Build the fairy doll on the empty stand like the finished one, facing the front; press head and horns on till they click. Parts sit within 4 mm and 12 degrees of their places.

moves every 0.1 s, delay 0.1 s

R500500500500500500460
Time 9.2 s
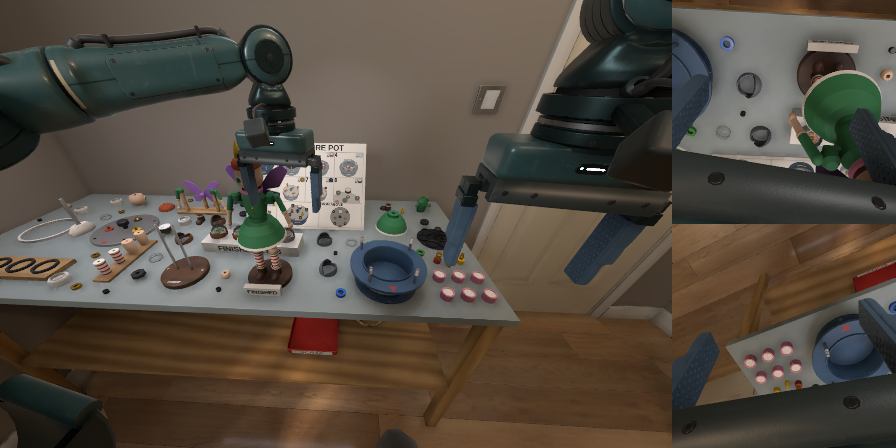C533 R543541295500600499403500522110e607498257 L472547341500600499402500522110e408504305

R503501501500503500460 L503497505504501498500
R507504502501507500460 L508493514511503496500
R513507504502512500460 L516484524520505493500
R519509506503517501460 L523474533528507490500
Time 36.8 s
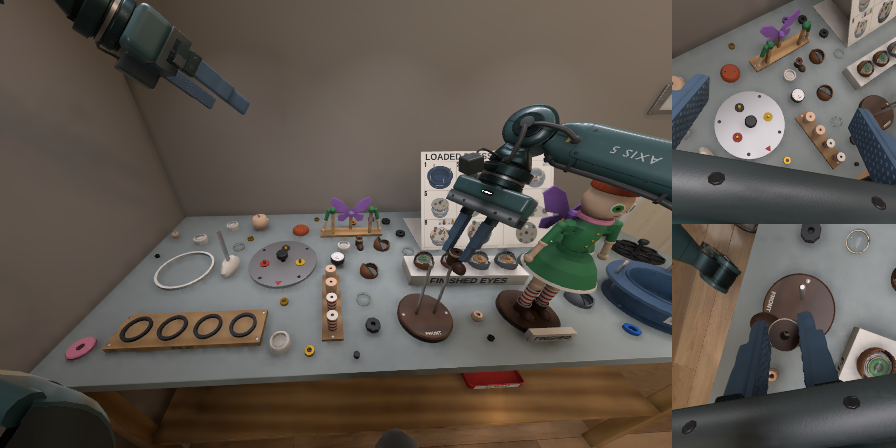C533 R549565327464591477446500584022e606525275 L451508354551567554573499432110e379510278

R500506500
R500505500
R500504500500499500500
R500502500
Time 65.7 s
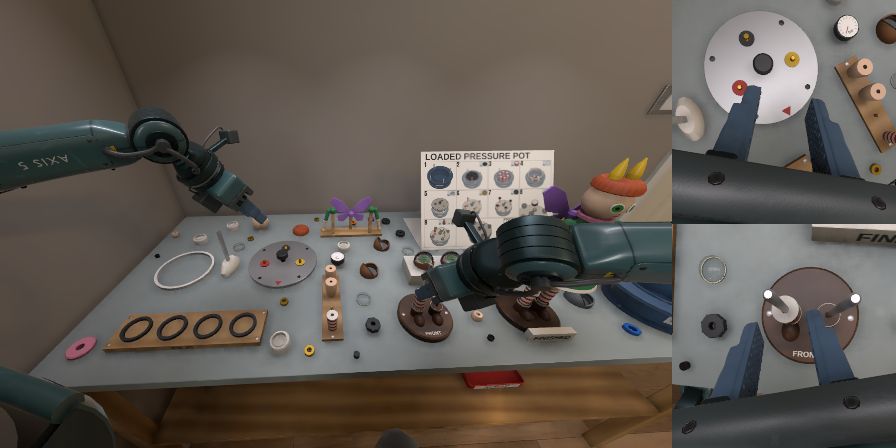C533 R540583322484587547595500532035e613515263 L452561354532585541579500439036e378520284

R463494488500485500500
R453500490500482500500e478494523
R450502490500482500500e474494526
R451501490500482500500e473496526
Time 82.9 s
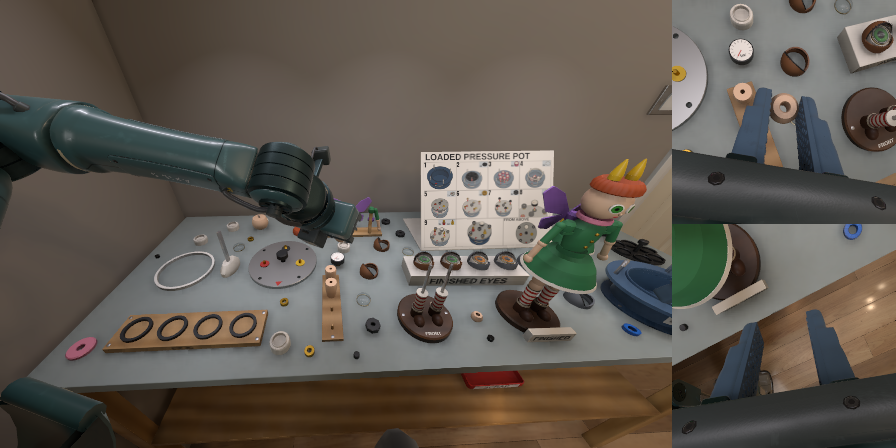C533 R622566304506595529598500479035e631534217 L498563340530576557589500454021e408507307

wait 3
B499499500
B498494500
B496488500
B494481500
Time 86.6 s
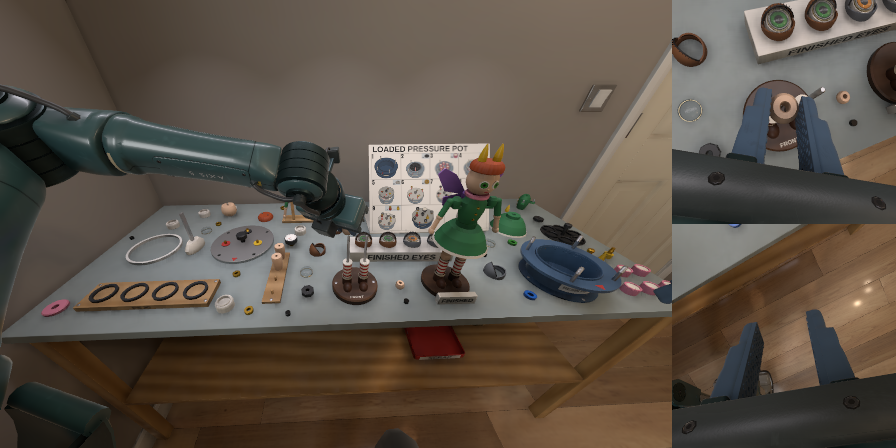C533 R622566304506595529598500479035e631534217 L502566350529578556589499454021e413510311

hold
hold
hold
L500501500500500501500
L499502500
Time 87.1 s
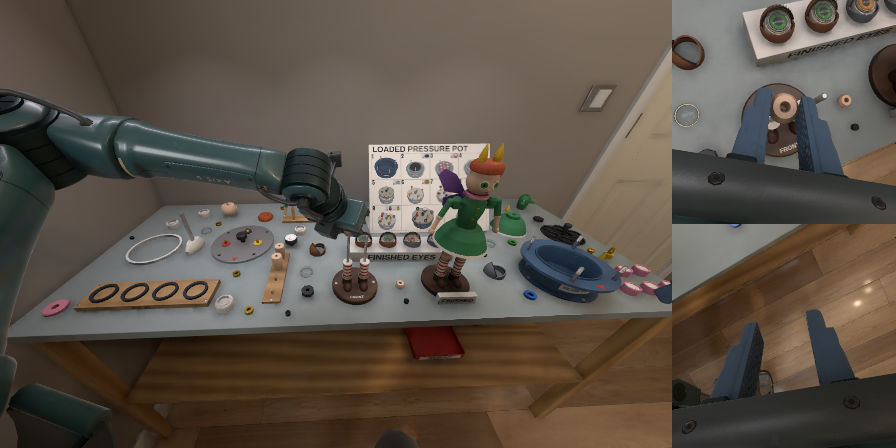C533 R622566304506595529598500479035e631534217 L503568351530577556589500454021e413511311

L499504500
L500505500
L500506500
L500506500
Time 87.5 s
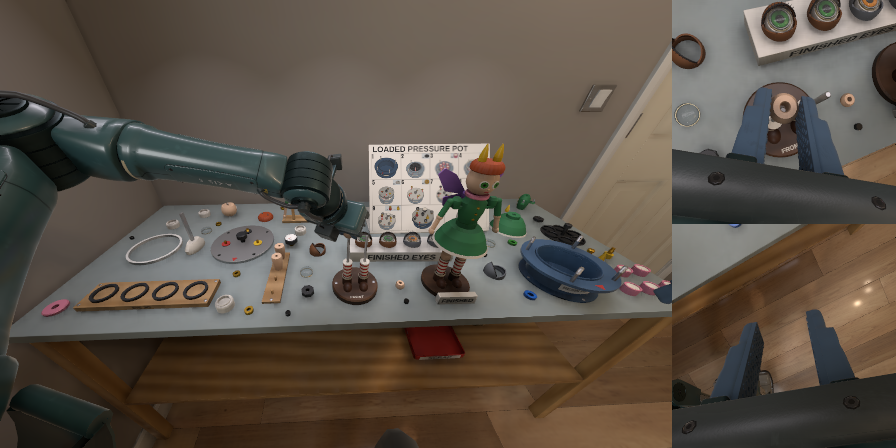C533 R622566304506595529598500479035e631534217 L502569351529578556589500454021e414512312

hold
hold
L500500500
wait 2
L500506500
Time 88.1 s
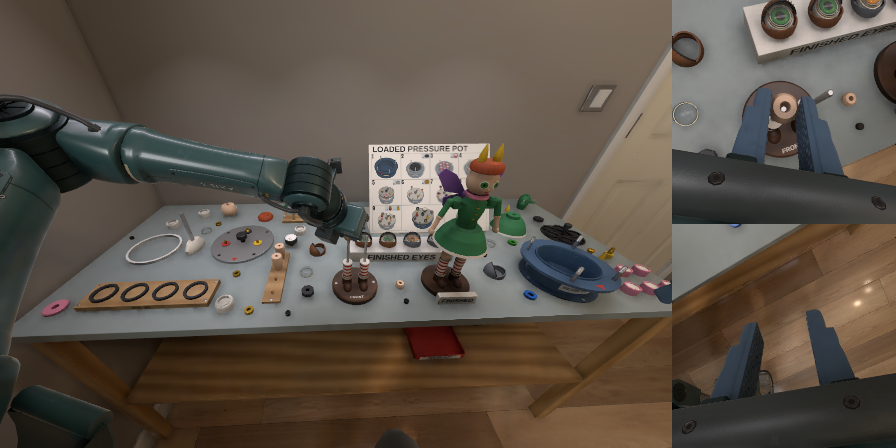C533 R622566304506595529598500479035e631534217 L502571351529578556589500454021e414513312

L500515500
L500527500
L500537501
L500536501
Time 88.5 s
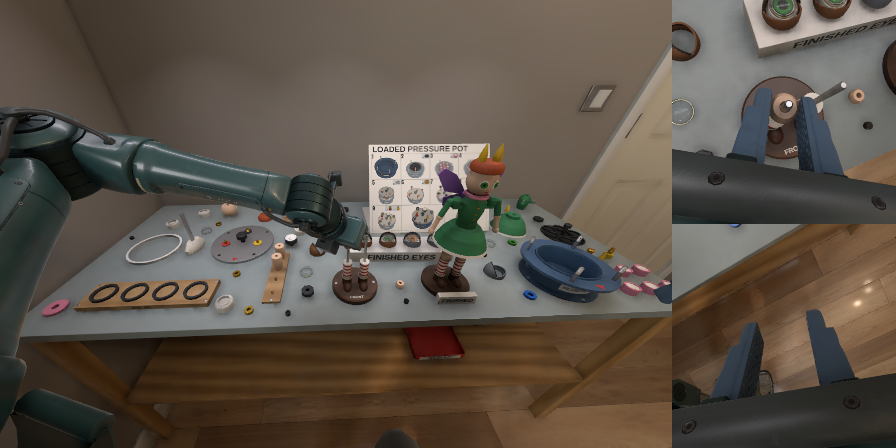C533 R622566304506595529598500479035e631534217 L502579351529578556589500454021e414516314

L499524500
L499511500
hold
L500501501
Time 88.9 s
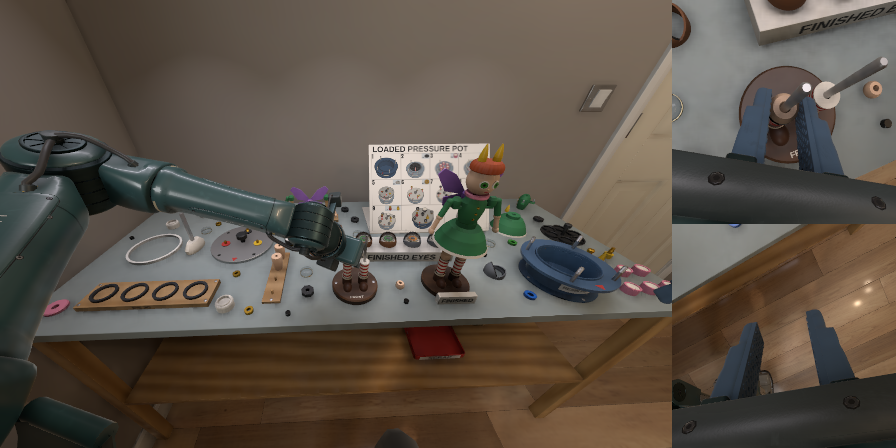C533 R622566304506595529598500479035e631534217 L502587351529578556589500453021e415522316

hold
hold
L500500501500499500520
hold
L500500500
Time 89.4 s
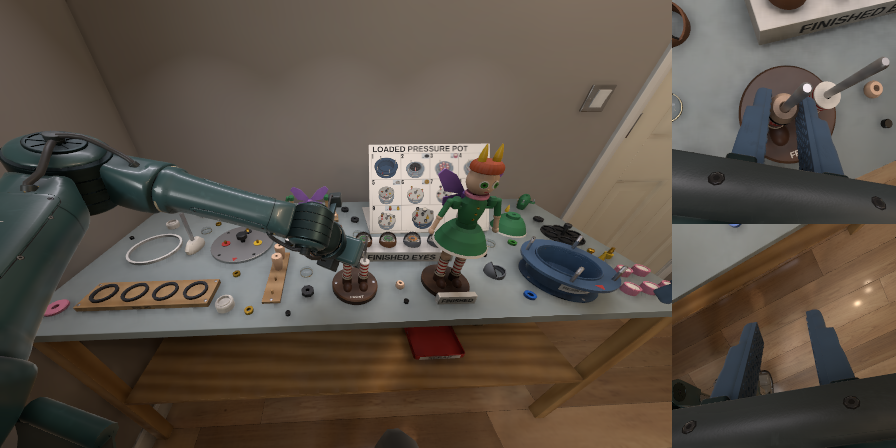C533 R622566304506595529598500479035e631534217 L502588351529578556589500454023e415522316

hold
hold
hold
L498496497
L494488491
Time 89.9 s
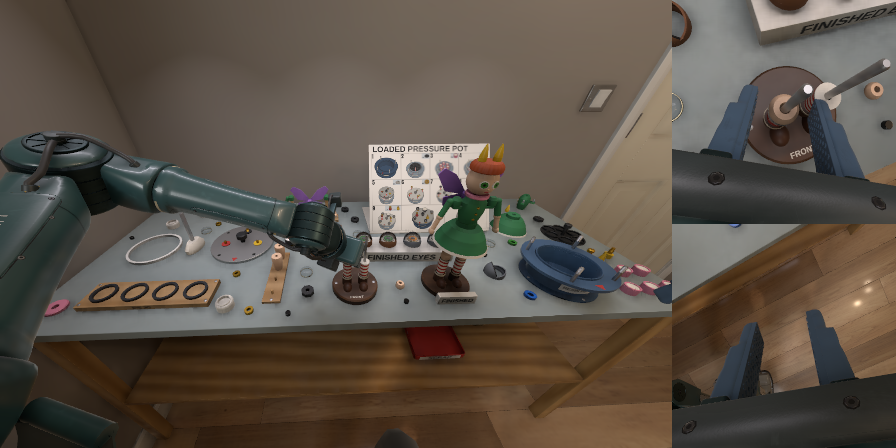C533 R622566304506595529598500479035e631534217 L502588351529578556589500454041e415522316

L491480485501501500500
L490475482e487484489
L499479478499497501500
L516490474497492501500
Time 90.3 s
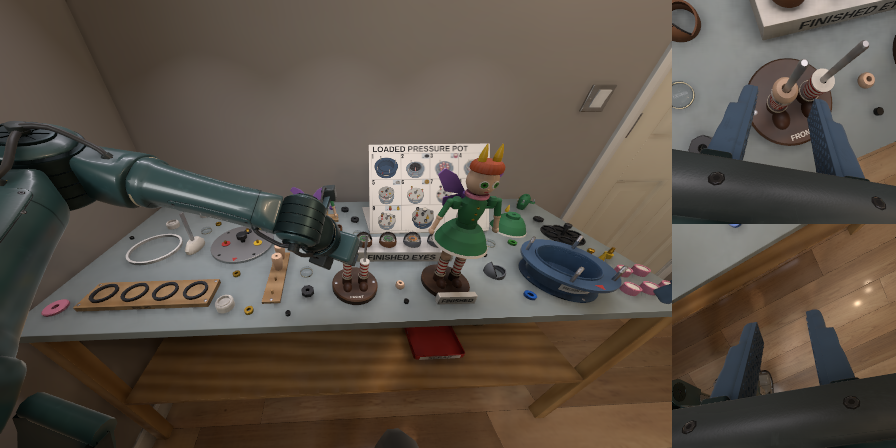C533 R622566304506595529598500479035e631534217 L499580346529577556589500454041e411518313

L533505474496490502500
L542517479495490502500e563498516
L548522488493494503500e562505513
L550521499491500503500e554512509
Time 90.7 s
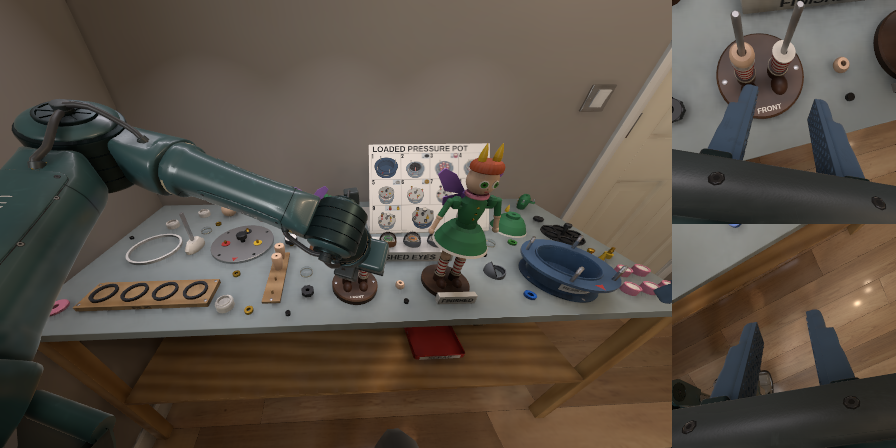C533 R622566304506595529598500479035e631534217 L510580336520581556594501465041e429514317

L546520509492507503500e540516506
L537520516496512501500
L525520518499511500500
L513519515
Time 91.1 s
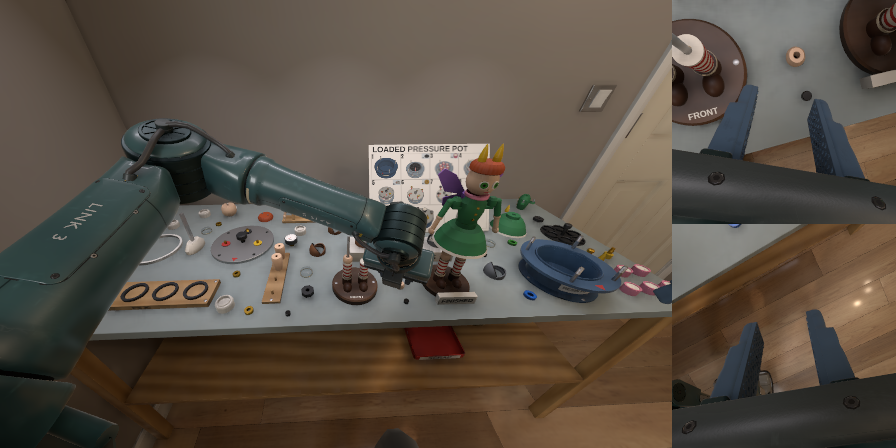C533 R622566304506595529598500479035e631534217 L529589339520587546591501459041e447520320

L505514510
L502508504500501500500
hold
hold
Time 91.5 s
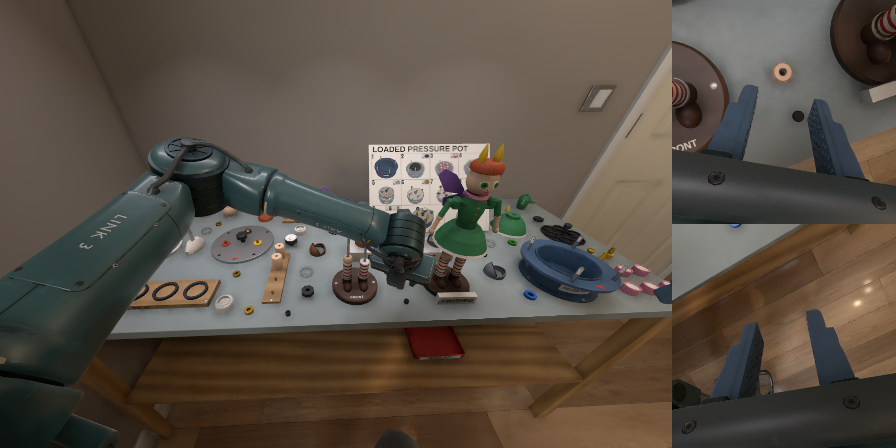C533 R622566304506595529598500479035e631534217 L533595343522587545589501454041e449525321

hold
L502508507500500499500
L504518513
L506525516500501499500
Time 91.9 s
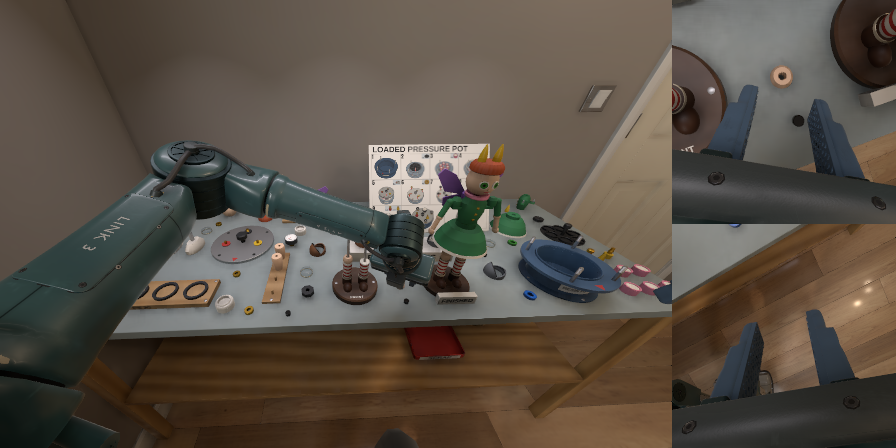C533 R622566304506595529598500479035e631534217 L533598345523587545589500454041e450526321

L506525515
L506522513
L505518509
L503511505
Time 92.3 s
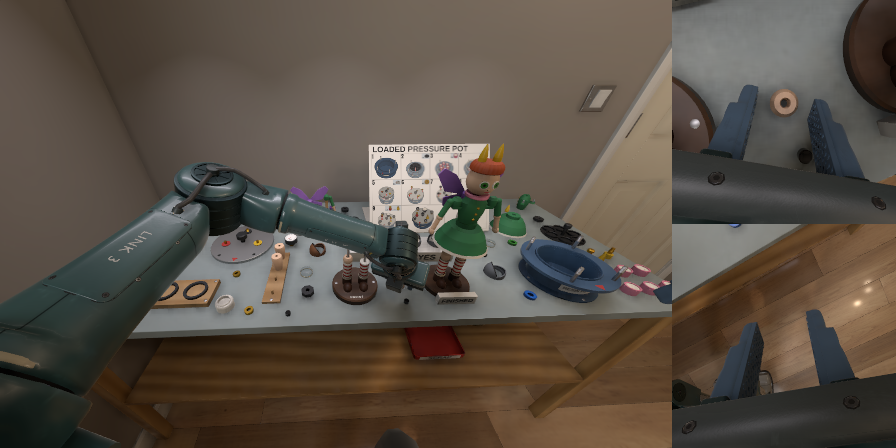C533 R622566304506595529598500479035e631534217 L536608351524586544588500453041e452533322

hold
hold
hold
L500500500500499500460
hold
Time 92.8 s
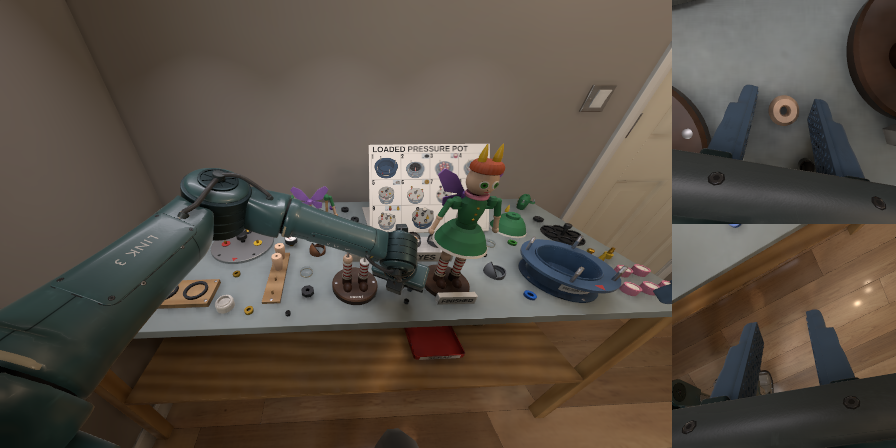C533 R622566304506595529598500479035e631534217 L536610351524586545588500453041e453535322

hold
hold
hold
hold
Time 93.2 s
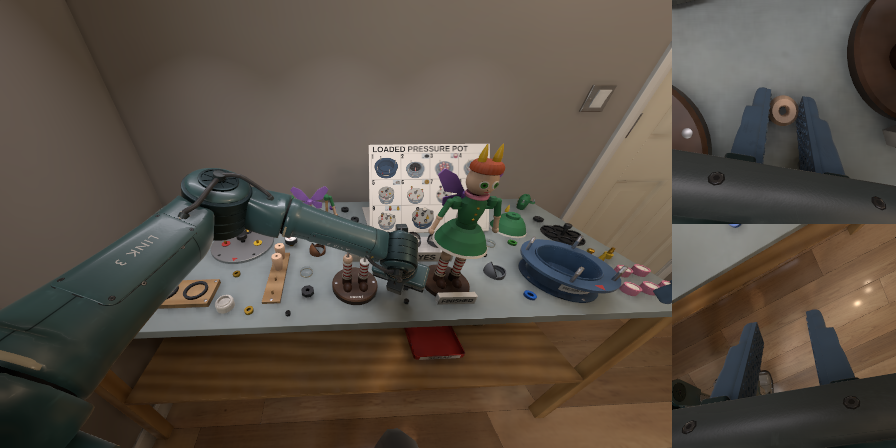C533 R622566304506595529598500479035e631534217 L536609351523586545589500454021e454535322

L500496500500501500500
L499489500e497489499
L498477501
L497464500
L497453499
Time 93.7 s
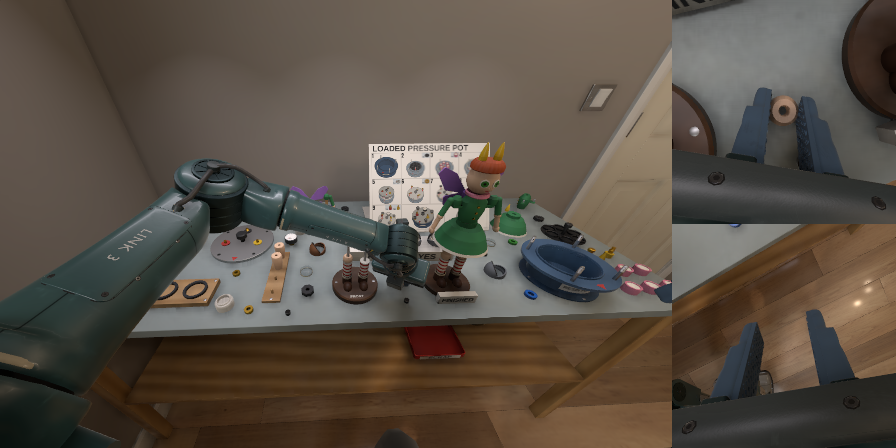C533 R622565304506595529598500479035e631534217 L536604352524586545588500453021e453531322

L496448499
L495446499
L492445498
L486448496e482472493
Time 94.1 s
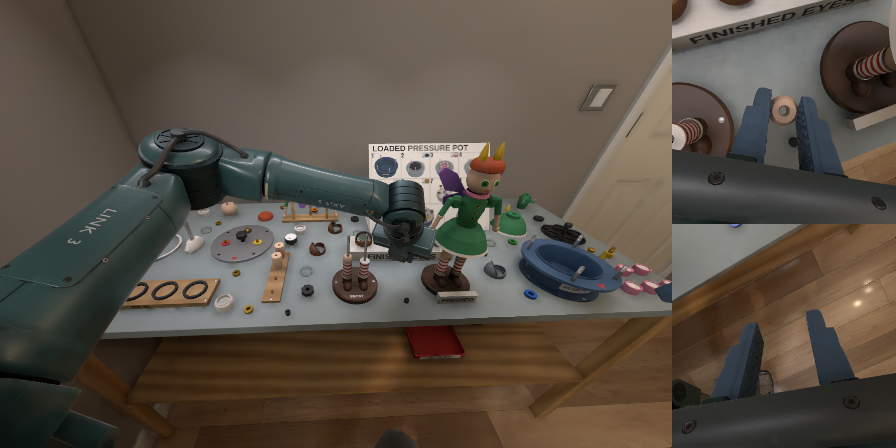C533 R622565304506595529598500479035e631534217 L534583351524586545588500453021e448520320

L476453495e474474492
L465466492e464481492
L455483490e455492493
L455494490e455497493
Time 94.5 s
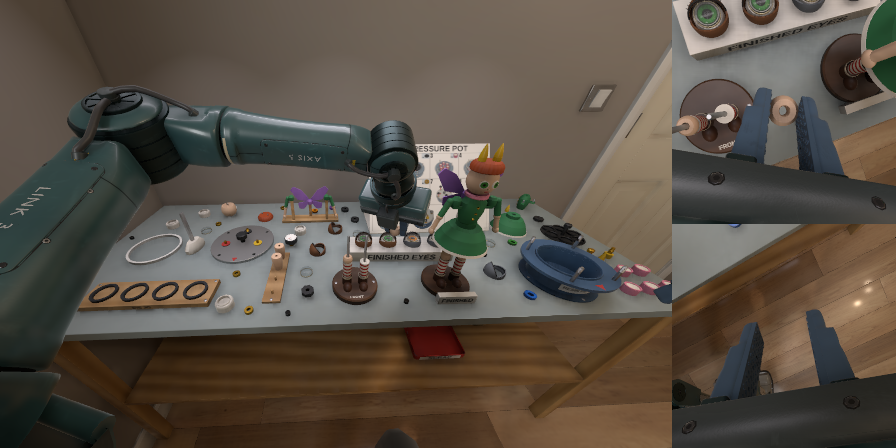C533 R622566304506595529598500479035e631534217 L525564349524586545588499453021e437511317

L462499492e464498492
L476501495e477500494
L490502498
hold
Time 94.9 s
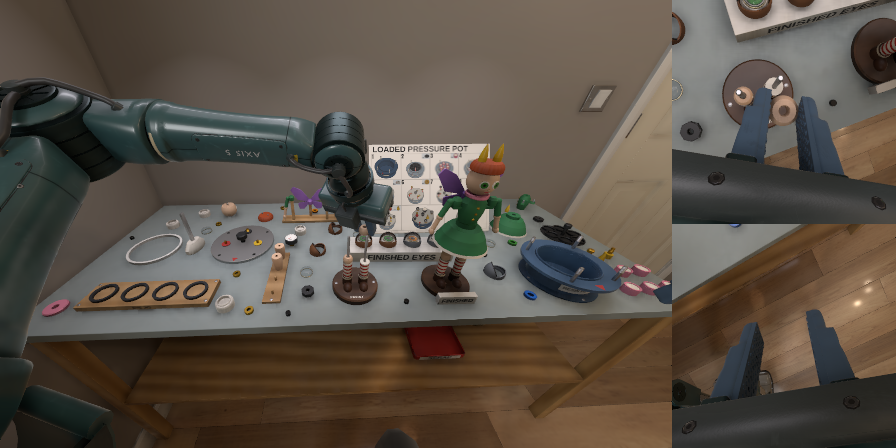C533 R622566304506595529598500479035e631534217 L509563345524586544588499453021e422510314

hold
L500500500
L502502505
L507505513500500501500
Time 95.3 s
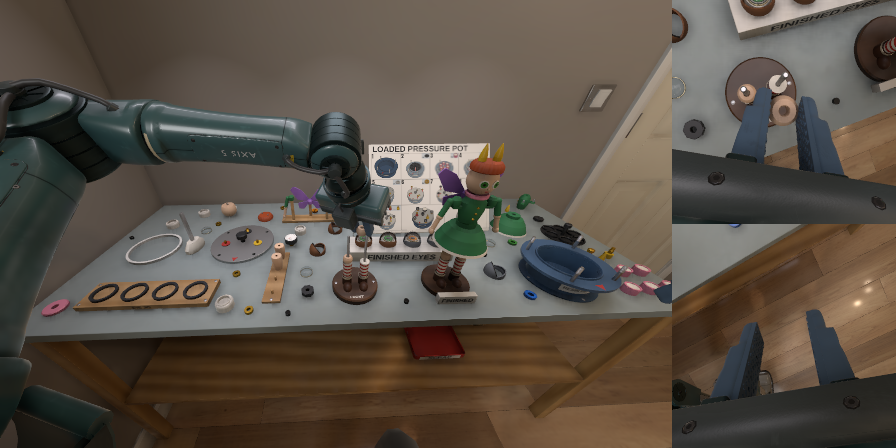C533 R622566304506595529598500479035e631534217 L509563345524586544589499453021e421510314

L510509518
L509512516
L506511510
L503505505
